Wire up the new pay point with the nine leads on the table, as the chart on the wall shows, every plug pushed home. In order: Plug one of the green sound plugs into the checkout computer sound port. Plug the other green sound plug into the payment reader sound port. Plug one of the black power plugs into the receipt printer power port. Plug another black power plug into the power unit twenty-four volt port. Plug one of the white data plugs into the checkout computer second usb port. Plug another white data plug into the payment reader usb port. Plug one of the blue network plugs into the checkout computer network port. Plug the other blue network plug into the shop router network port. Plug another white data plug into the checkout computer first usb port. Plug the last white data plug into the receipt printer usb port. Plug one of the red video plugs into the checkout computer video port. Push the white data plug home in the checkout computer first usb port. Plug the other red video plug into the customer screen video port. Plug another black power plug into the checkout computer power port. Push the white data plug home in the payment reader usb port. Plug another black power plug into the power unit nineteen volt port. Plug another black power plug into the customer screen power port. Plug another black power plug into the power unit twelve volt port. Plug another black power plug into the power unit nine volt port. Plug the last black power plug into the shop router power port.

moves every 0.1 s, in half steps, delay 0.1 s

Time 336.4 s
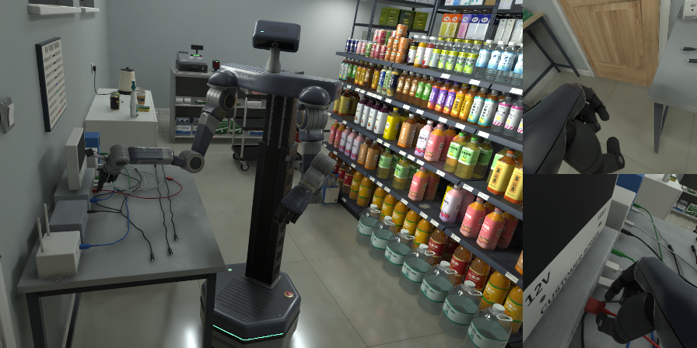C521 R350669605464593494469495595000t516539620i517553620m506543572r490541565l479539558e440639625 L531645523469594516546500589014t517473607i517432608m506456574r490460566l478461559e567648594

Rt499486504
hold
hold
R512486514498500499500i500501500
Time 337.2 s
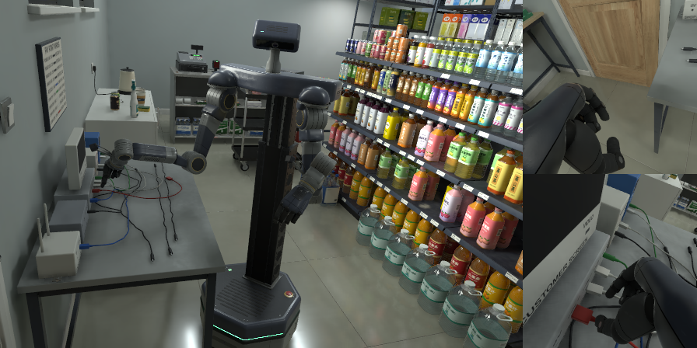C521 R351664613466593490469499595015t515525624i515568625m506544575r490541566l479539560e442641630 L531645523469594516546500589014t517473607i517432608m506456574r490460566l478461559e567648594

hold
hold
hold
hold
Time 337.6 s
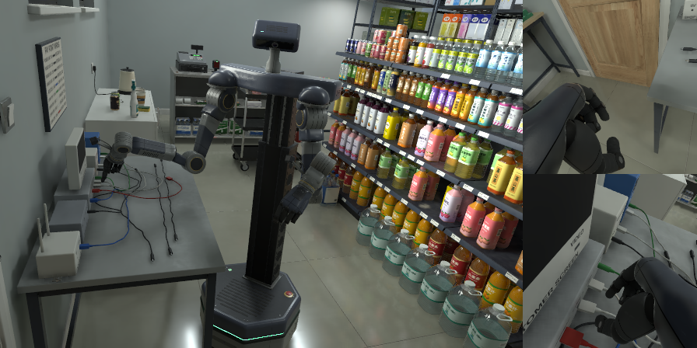C521 R350664616467593488469502595015t515525624i515568625m506544575r490541566l479539560e442641630 L531645523469594516546500589014t517473607i517432608m506456574r490460566l478461559e567648594

hold
R488514496
R476528492
R479528495499502502500
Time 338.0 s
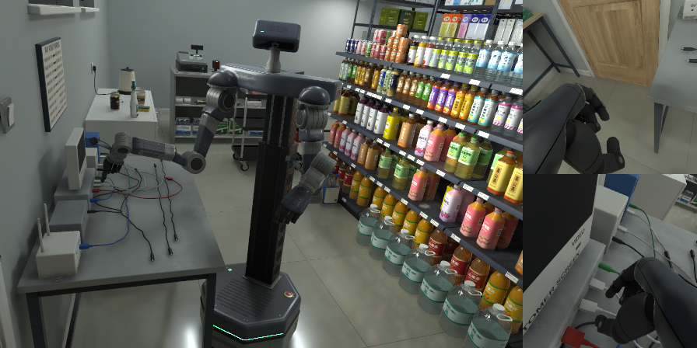C521 R348666616467593488469501595015t515525624i515568625m506544575r490541566l479539560e440640629 L531645523469594515546500589014t517473607i517432608m506456574r490460566l478461559e567648594

R491522499
R499520502
R502520501
R502512501
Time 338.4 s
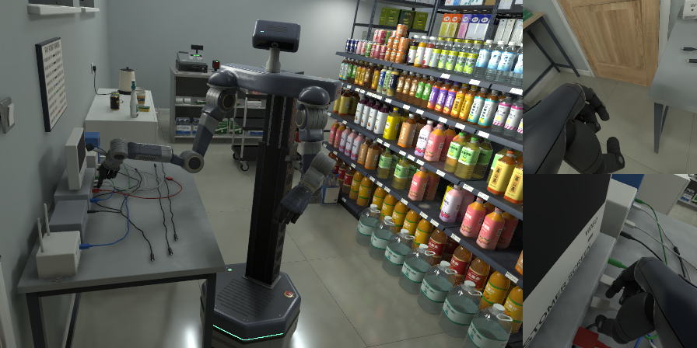C521 R346671615466593488470502595015t515525624i515568625m506544575r490541566l479539560e440641630 L531645523469594516546500589014t517473607i517432608m506456574r490460566l478461559e567648594

hold
hold
Rt500505500i500496500
hold
Ri500496500
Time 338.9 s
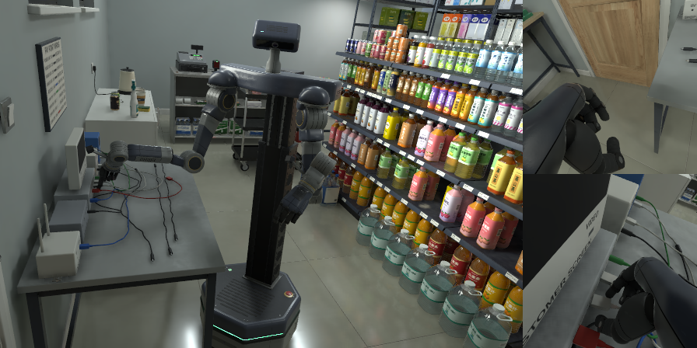C521 R346672615466593488470502595012t515527624i515566625m506544574r490541566l479539560e440641630 L531645523469594516546500589014t517473607i517432608m506456574r490460566l478461559e567648594

Rt500504500i500496500
Ri500495500
Rt500503500i501495500
Rt500504500i500499500
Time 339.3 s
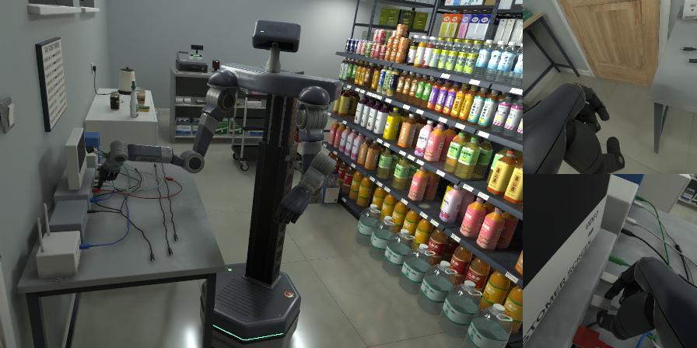C521 R346672615466593488470502595006t515532624i515562626m506544574r490541566l479539560e440641630 L531645523469594516546500589014t517473607i517432608m506456574r490460566l478461559e567648594

Rt500505498i501495498m500500499r500500499
Rt501513496i502486495m500500497r500500497l500500498
Rt502521492i504477491
Rt502522491i504477490m500500497r500500497l501500497
Rt502523491m500500497r500500497
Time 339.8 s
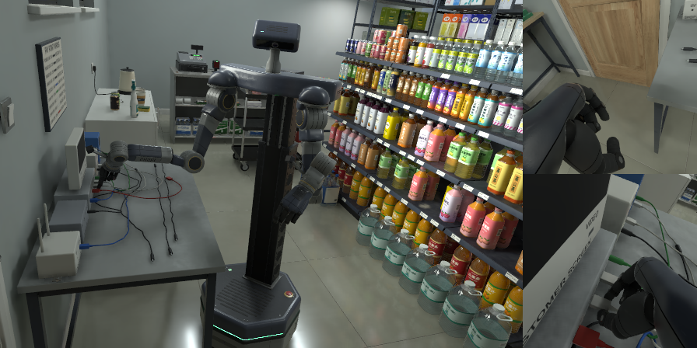C521 R346672615466593488470502595003t516534624i516560625m506544572r490541563l479539558e440641630 L531645523469594516546500589014t517473607i517432608m506456574r490460566l478461559e567648594

Ri504478491m500500497l501501498
Rm500500497r500500497l500500498
Rm500500497l500500498
Rt502520492i497476489m500500497r500500497l500500498
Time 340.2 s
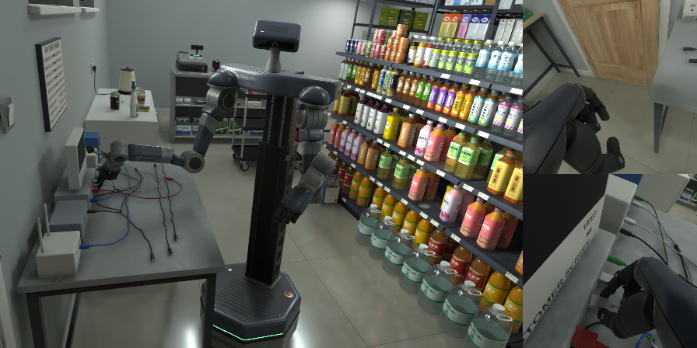C521 R346672616466593488471502596002t516535623i524560626m506544568r490541560l479540555e441641630 L531645523469594515546500589014t517473607i517432608m506456574r490460566l478461559e567648594

hold
R501498496t503521492i496476489m500500497r500501497l500501498
R503498492
R501498491t505521492m500501498r499501498l500501498
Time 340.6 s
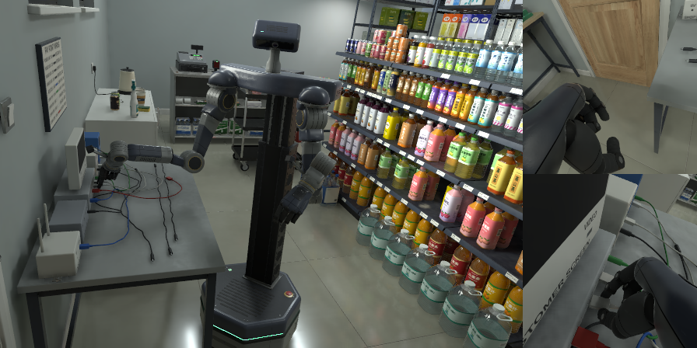C521 R346672615466593488471502596003t516535624i520560626m506544564r491541557l479541552e440641630 L531645523469594516546500589014t517473607i517432608m506456574r490460566l478461559e567648594

R497498493
R495496494
R492496494i501477490m500500499r500502499l500501499
R490498493
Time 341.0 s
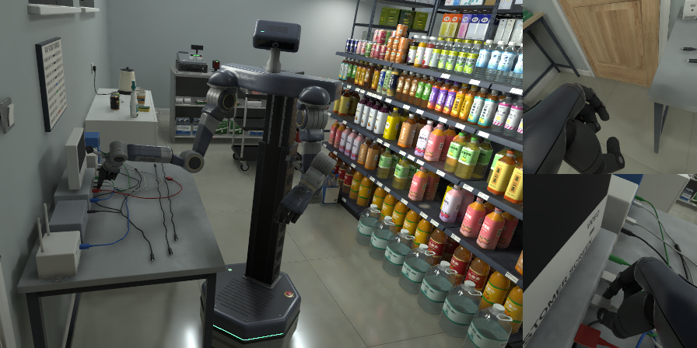C521 R346672614466593488471501596003t516535624i519561626m506545563r490542556l478541551e440640629 L532645523469594515546500589014t517473607i517432608m506456574r490460566l478461559e567648594

R489498492
R487496491
R487496491t507521492i499475489
hold
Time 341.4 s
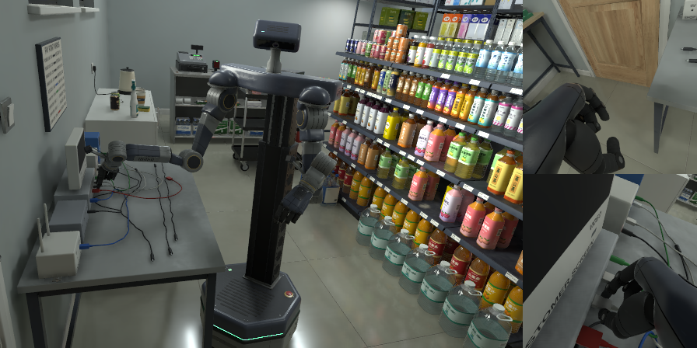C521 R345672614467594489471501596003t514535623i520561626m506545563r490543555l478542551e439639628 L532645523469594516546500589014t517473607i517432608m506456574r490460566l478461559e567648594

hold
Rt509521492i502476490
R493498493
hold
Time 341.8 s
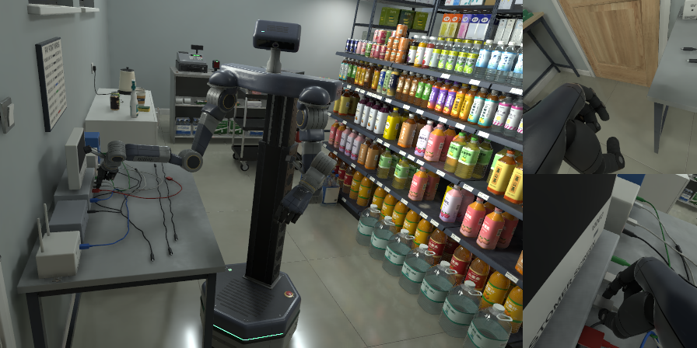C521 R345672614467594489471501596003t515535623i525561626m506545563r490543555l478542551e439639628 L532645523469594516546500589014t517473607i517432608m506456574r490460566l478461559e567648594

Rt509521492i495473487
R495496494
R503498500t511521491
R510500503i501475489
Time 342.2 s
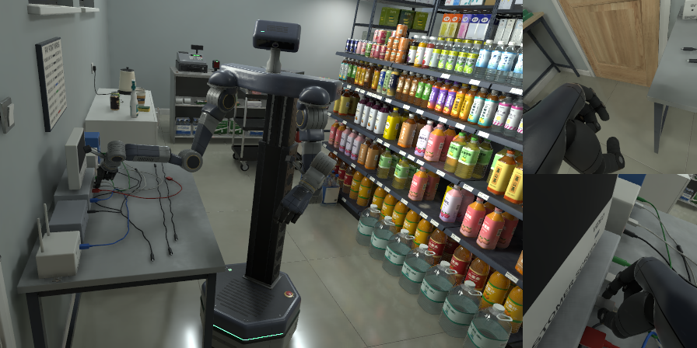C521 R344672614466593488470502595003t517535624i518561626m506545563r490543555l478542551e439640629 L531645522470594516546500589014t517473607i517432608m506456574r490460566l478461559e567648594

R512500504i502477490
hold
R505498504t504521491i504479491
R503498502
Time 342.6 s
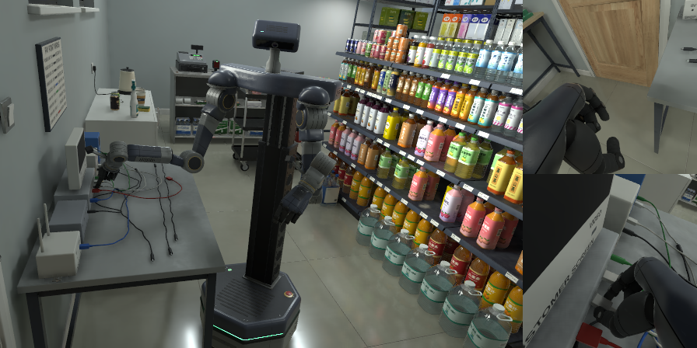C521 R345672614466593488470502595003t522534624i517560625m506545562r490543555l478542551e440640629 L531645523469594516546500589014t517473607i517432608m506456574r490460566l478461559e567648594

hold
Rt501521492i502478491
R497496500
R491496499t501518494i503481493
Rt501508498i501492498
R494498498t502500500i501500500
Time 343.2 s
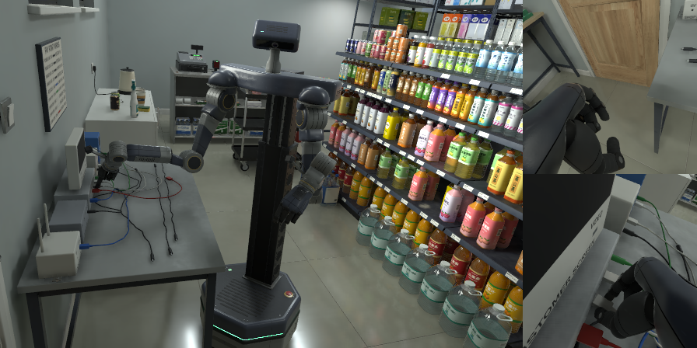C521 R345672614466593488470502595004t519534624i516560625m506545562r490543555l478542551e439640629 L532645523469594516546500589014t517473607i517432608m506456574r490460566l478461559e567648594

Rt502499500i500502500
Rt502497500i500503500
Rt501496499i500503499
Ri501503500
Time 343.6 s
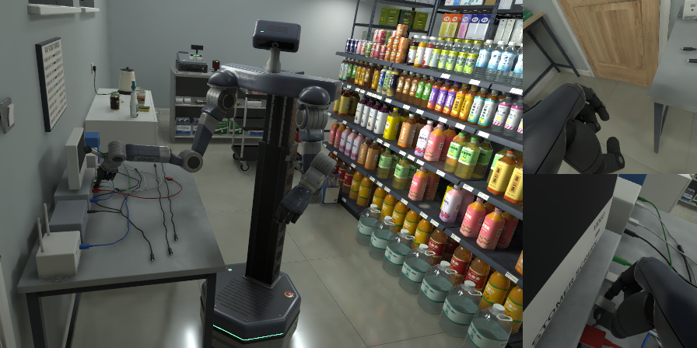C521 R344672613466593488470502595008t521531624i516563626m506545562r490543555l478542551e439640629 L531645523469594516546500589014t517473607i517432608m506456574r490460566l478461559e567648594

hold
R503498502t497498500i500501500m500499505r500498504l500498503
R506488505t496498501i499501500m500499506
R509476504t495498501m500501507r500498507l501498506
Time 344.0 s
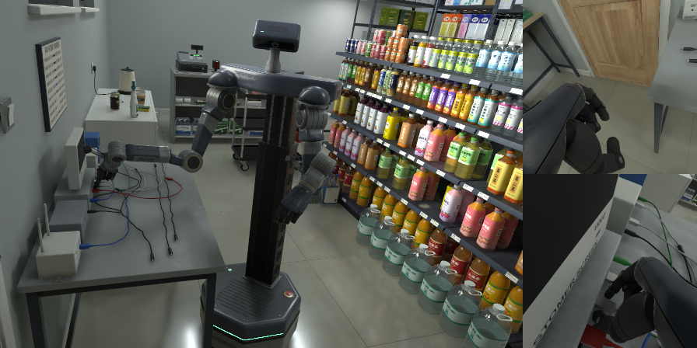C521 R344672614466593488470502595011t520528623i516566625m506544565r490542557l478541552e439640629 L531645523469594516546500589014t517473607i517432608m506456574r490460566l478461559e567648594

R515466506m500500502r500500504l501499503
R521464508t497500500m500500502r500500503
R517476507m500500502r500500502l500500502
Rt499500500r500500502
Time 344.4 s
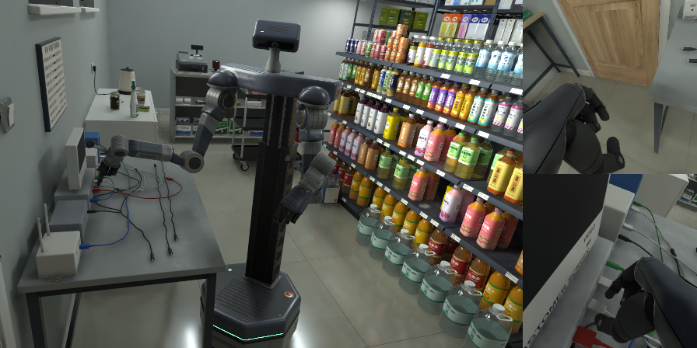C521 R348665615466593487470502595013t516527624i516567625m506544569r490541563l479539556e441641629 L531645523469594516546500589014t517473607i517432608m506456574r490460566l478461559e567648594

R502498501m500500502r500500502
Rm500500502r500500502l500500502
Rt500499500i500501500m500500502
R493512503m500500502r500499501
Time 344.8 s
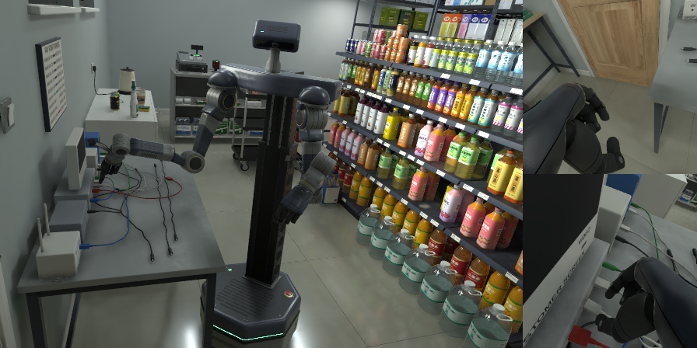C521 R348665615466593488470502595014t515527624i516567625m507544572r490541565l478539559e441640629 L531645523469594516546500589014t517473607i517432608m506456574r490460566l478461559e567648594

R486528502500498497500
R488534503l501500500
R496530502500500500500m500500501
R502518501
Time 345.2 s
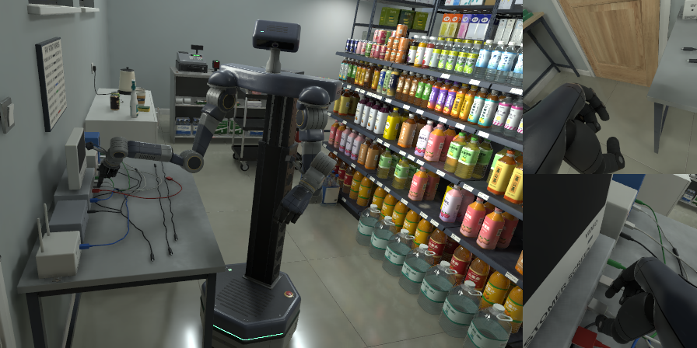C521 R345670615467594487469502595015t515526624i516568625m507544574r490540566l479539559e440640629 L531645523469594516546500589014t517473607i517432608m506456574r490460566l478461559e567648594

hold
hold
Rt500502500i499498500
Rt500504500i500495500
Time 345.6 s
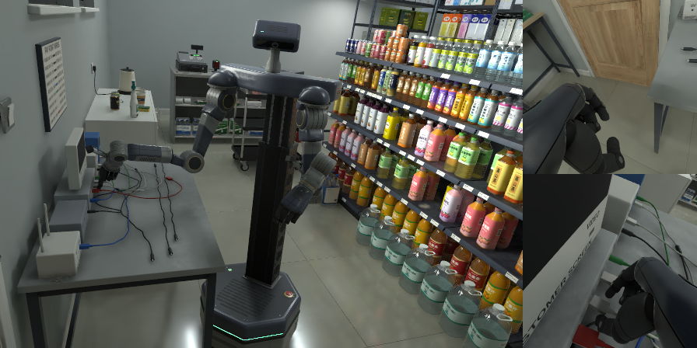C521 R346672615467594488469502595014t515526624i515567625m507544574r490540566l479539559e440641630 L531645523469594516546500589014t517473607i517432608m506456574r490460566l478461559e567648594

Rt500504500i500495500
Rt500504500i500494500
Rt500504500i500495500
Rt500499500i500494500
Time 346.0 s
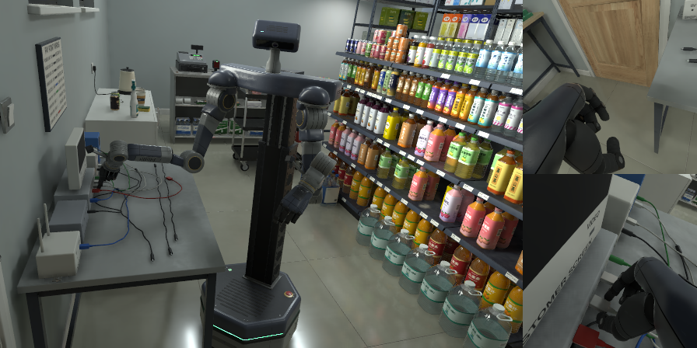C521 R346672615467594488469502595007t515530624i515561626m507544574r490540566l479539559e440641630 L531645523469594516546500589014t517473607i517432608m506456574r490460566l478461559e567648594

hold
Rt501508498i502492497m500500499
Rt502519495i503485494m500500497r500500497l500500497
Rt502525491i504478489
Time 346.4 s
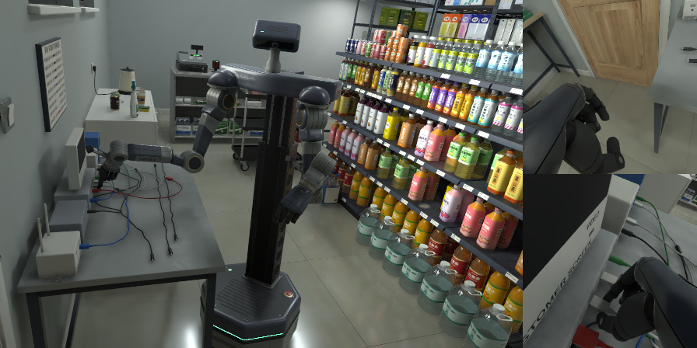C521 R346672615467594488469502595005t515531624i516558625m507544573r490540565l479539559e440641630 L531645523469594516546500589014t517473607i517432608m506456574r490460566l478461559e567648594

Rm500500497r500500497
Rt502523492i503476489m500500497r500500497l501501498
R500498500t502521492m500500497l501501498
Rm500500497r500500497l501501498
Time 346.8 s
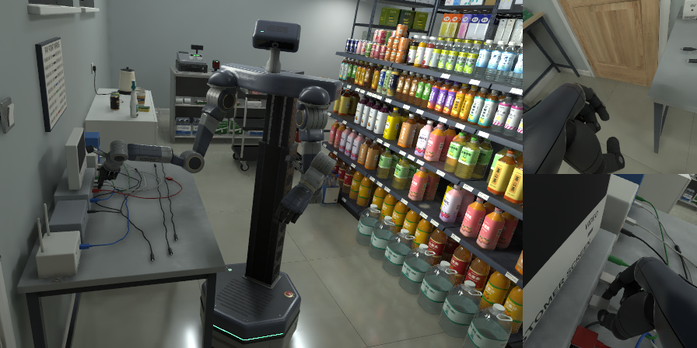C521 R346672615467594488470502595004t515533624i517559625m507544569r490540561l479540555e440641630 L531645523469594516546500589014t517473607i517432608m506456574r490460566l478461559e567648594

Rt503521492m500500497r500500497l500500498
hold
Rt504522492m500500497r500501497l500500498
R500498500
R497498498m500500497l500501498
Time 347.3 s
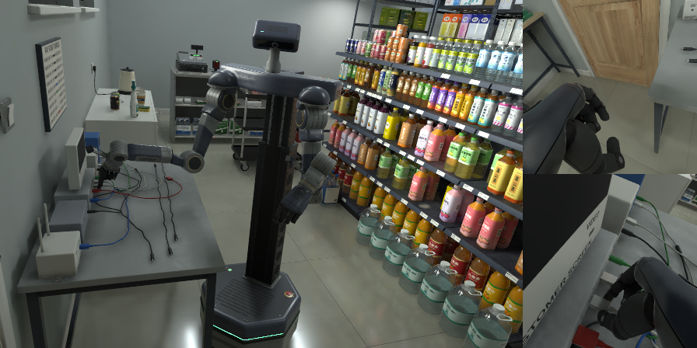C521 R346672615467594488469502595004t515533624i516559625m507544565r491540558l479540553e440641630 L531645523469594516546500589014t517473607i517432608m506456574r490460566l478461559e567648594

R494498498
R492496497i504476490m500501498r499501499
R491496496
R489498495
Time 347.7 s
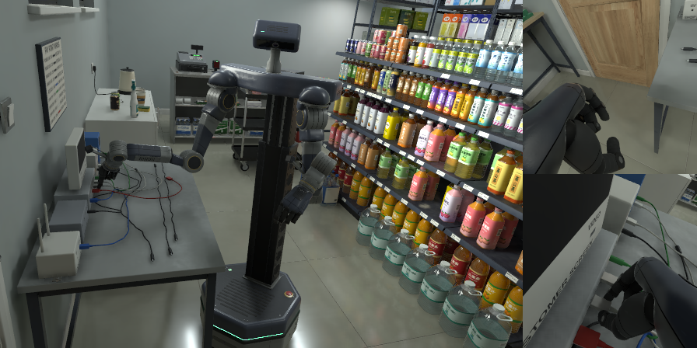C521 R345672615467594488470502595004t513533624i516559625m507545563r490541556l478541551e439640629 L532645523469594516546500589014t517473607i517432608m506456574r490460566l478461559e567648594

R487498493t506521492r500502499
R486498495
R485496494
R483496493
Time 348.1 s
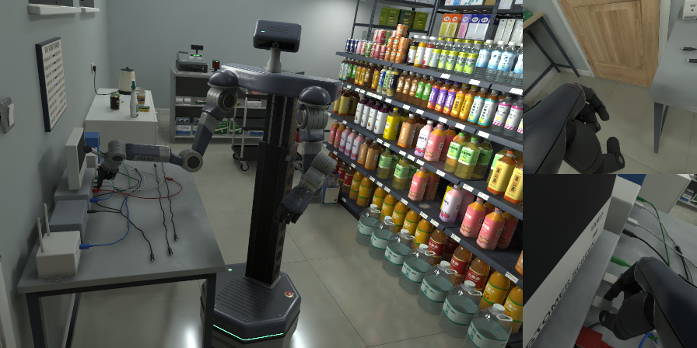C521 R345672615468594488470502595004t512533623i516559626m507545562r490543556l478541551e438639628 L532645523469594516546500589014t517473607i517432608m506456574r490460566l478461559e567648594

hold
Rt509521493
hold
R489498495
Rt510521492
R495498496
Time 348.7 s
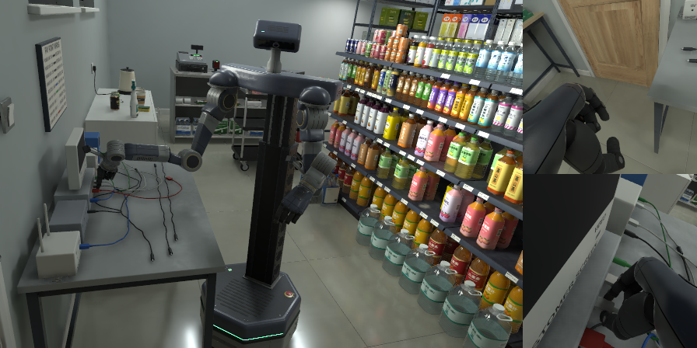C521 R344672614468594488470502595004t511534623i516559626m507545562r490543556l478541551e438639628 L532645523469594516546500589014t517473607i517432608m506456574r490460566l478461559e567648594

R502498501
R504498501
R504498501
R504498501
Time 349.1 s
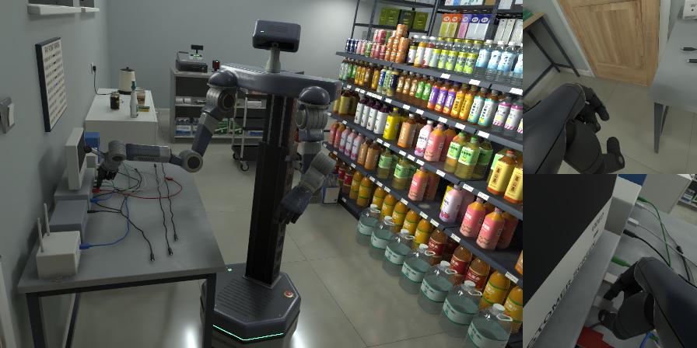C521 R344672615467594488470502595004t514533624i516559626m507545562r490543556l478541551e439640629 L531645523470594516546500589014t517473607i517432608m506456574r490460566l478461559e567648594

hold
hold
R497498498
R491498496t505516495i502481493
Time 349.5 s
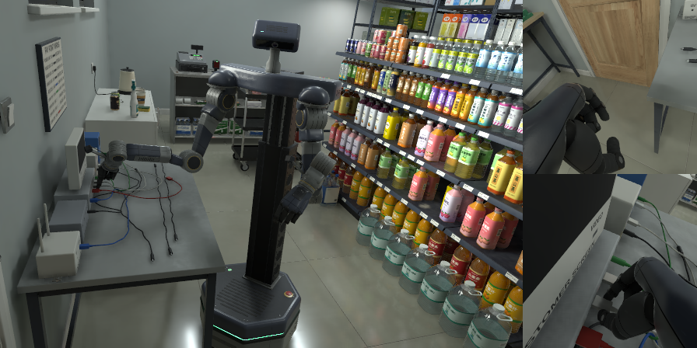C521 R344672614467594488469502595004t515533624i516559626m507545562r490543556l478541551e439640629 L531645523469594515546500589014t517473607i517432608m506456574r490460566l478461559e567648594

R491498496t502505499i500493498
R492498497t501499500i501501500
Rt501498500i501502500
Rt501497500i501502500
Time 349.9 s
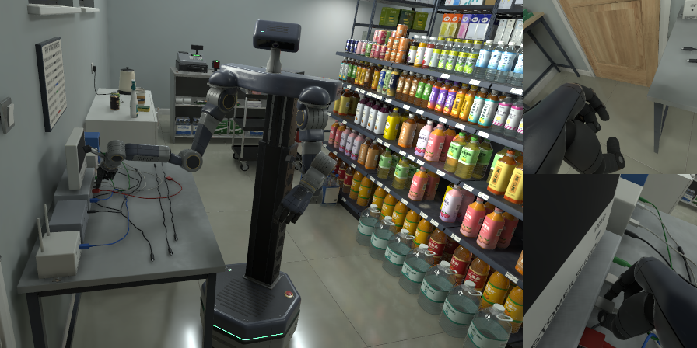C521 R343672614467594488469502595007t514532624i516562626m507545562r490543556l478541551e438639628 L531645523469594516546500589014t517473607i517432608m506456574r490460566l478461559e567648594

Rt501495500i500503500
Ri499505499m500499505r500498504l500500503
Rm500499506l500499503
Ri499502499m500500506r500498507l501498506
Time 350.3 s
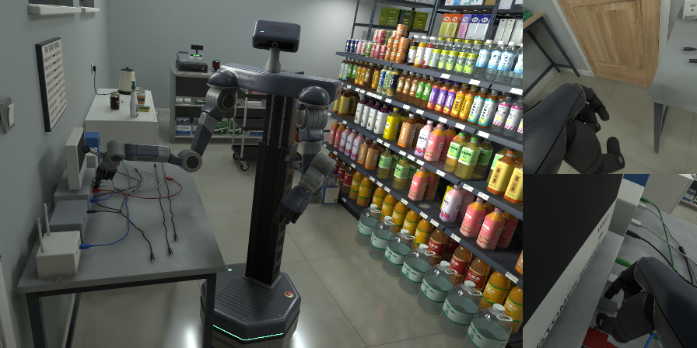C521 R343672614467593487469502595013t515528624i516567625m507544566r490541559l478541553e438639628 L531645523469594516546500589014t517473607i517432608m506456574r490460566l478461559e567648594

Rm499500504r500500504
R503496502t500499501m499501504r500500503l500500503
R506486505m500500502r500500502l500500502
R511474505m500500502r500500502l500500502
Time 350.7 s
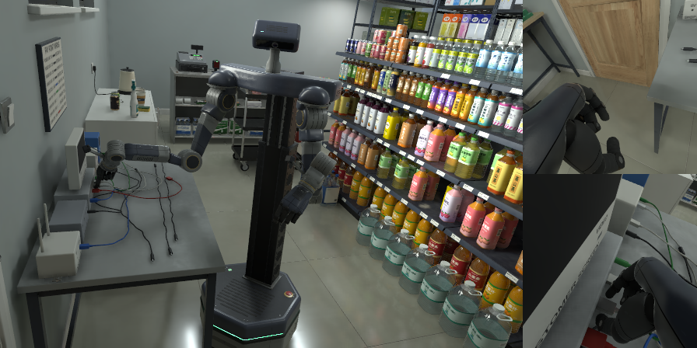C521 R344671614467594488469502595015t515526624i515568625m506544571r490541563l478540558e438639628 L531645523469594516546500589014t517473607i517432608m506456574r490460566l478461559e567648594

R515466506m500500502r500500502
R520466507r500500502
R514478505m500500502
R506492502r500499501
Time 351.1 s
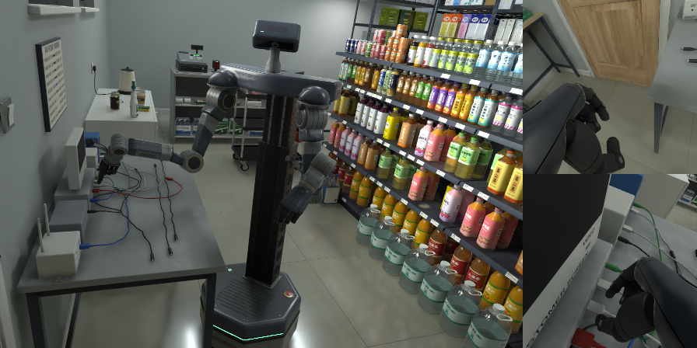C521 R347664615467593487469502595015t515526625i515568625m506544573r490541566l479539559e440640629 L531645523469594516546500589014t517473607i517432608m506456574r490460566l478461559e567648594

hold
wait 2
Rt500496501i500505502
Rt500485502i499518503
Rt500472500i500530500
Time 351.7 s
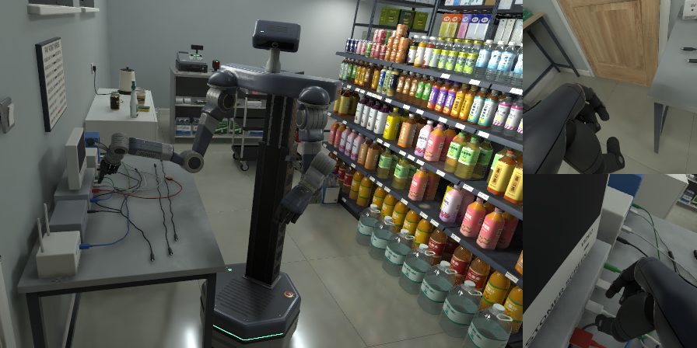C521 R347664615467594488469502595018t515524625i515571626m506544574r490540566l479540559e440640629 L531645523469594516546500589014t517473607i517432608m506456574r490460566l478461559e567648594

Rt500467498i500530497
Rt500475497i501520496
hold
hold
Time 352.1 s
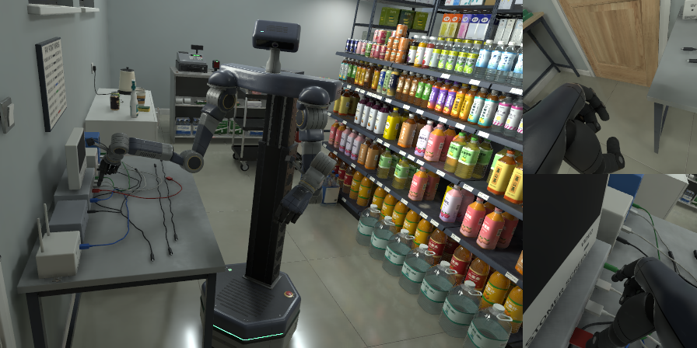C521 R347665615467594488469502595070t515490624i515604624m506544574r490540566l479540559e440640629 L531645523469594516546500589014t517473607i517432608m506456574r490460566l478461559e567648594

hold
R521488505500496500500
R539478508500490500500
R543478502500480500500
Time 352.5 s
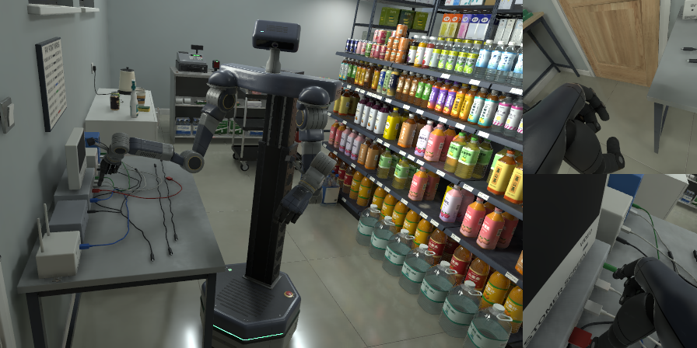C521 R350663616467594487467502595072t515488623i515606624m506544574r490540566l479540559e443642631 L531645523470594516546500589014t517473607i517432608m506456574r490460566l478461559e567648594

R537484492500472500500
R533488489500468500500
R531490485500464500500
R531490485499464502500
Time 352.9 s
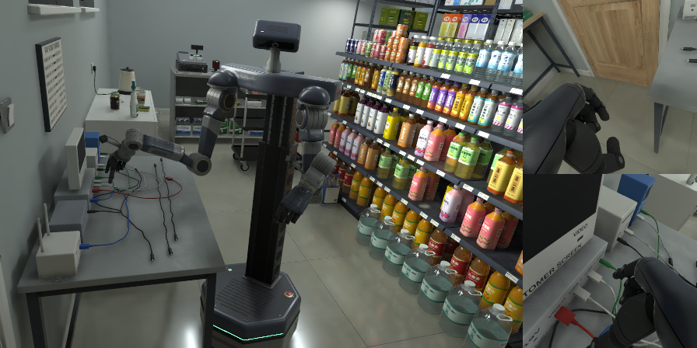C521 R358660613471593480448502585072t515488623i515606624m506544574r490540566l479540559e450646637 L531645523469594516546500589014t517473607i517432608m506456574r490460566l478461559e567648594

R532490486500464500500
R532488486500464500500
R531488485500464500500
R531490485500464500500
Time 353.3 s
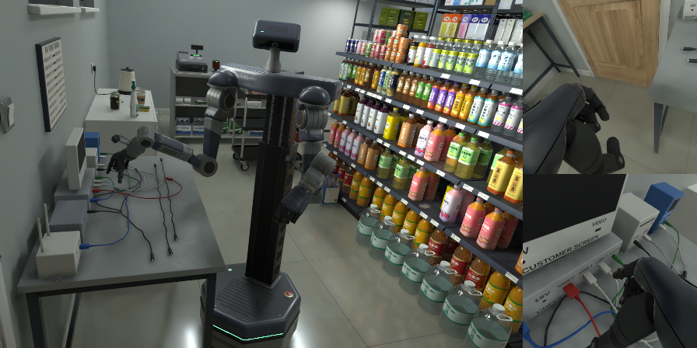C521 R365657610477593473426501568072t515488623i515606624m506544574r490540566l479540559e455648643 L531645523469594516546500589014t517473607i517432608m506456574r490460566l478461559e567648594

R531492485500466500500
R531490485499466502500
R531490485499464502500
R529490487500464500500
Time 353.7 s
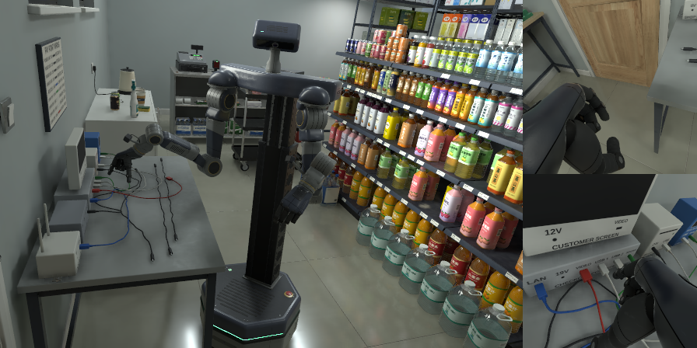C521 R372655606484593468411501546072t515488623i515606624m506544574r490540566l479540559e460650648 L531645523469594516546500589014t517473607i517432608m506456574r490460566l478461559e567648594

R529490487500464500500
R531490485500464500500
R531490485500464500500
R531490485500462500500
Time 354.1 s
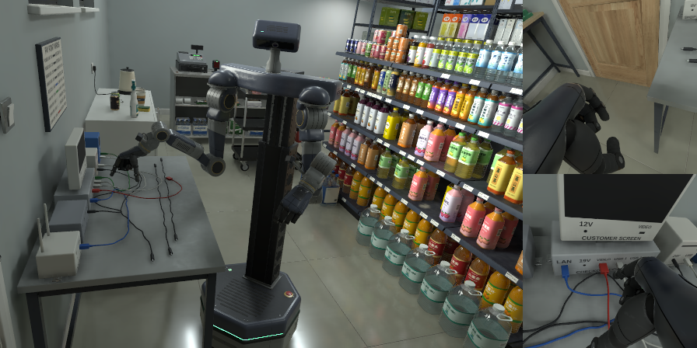C521 R379653602493593465402500520072t515488623i515606624m506544574r490540566l479540559e462650652 L531645523469594516546500589014t517473607i517432608m506456574r490460566l478461559e567648594

R531490485500462500500
R529490484500464500500
R529490484500464500500
R531490485500464500500
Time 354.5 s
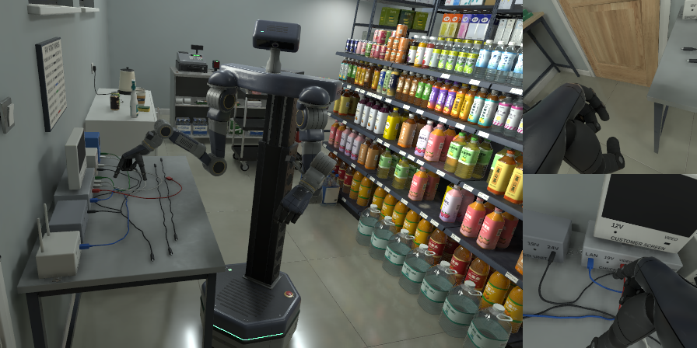C521 R385651598503594465400500491072t515488623i515606624m506544574r490540566l479540559e463650653 L531645523469594516546500589014t517473607i517432608m506456574r490460566l478461559e567648594

R531490485500464500500
R531490485500464500500
R529490484500464500500
R529490484500464500500
